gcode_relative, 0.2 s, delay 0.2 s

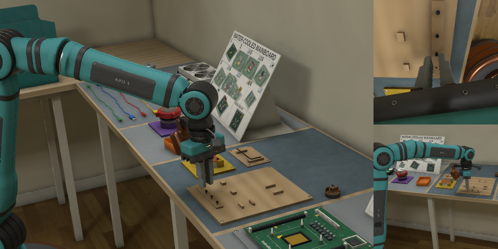R 694 249 41, 0 0 -100, -28 -96 0, 13. Camera 1596 -920 763, -59 73 -35, 79 60 -8

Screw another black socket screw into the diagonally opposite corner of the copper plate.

G91 G1 X0.0 Y0.0 Z0.0 A0.0 B-0.1 C0.7 S12.8
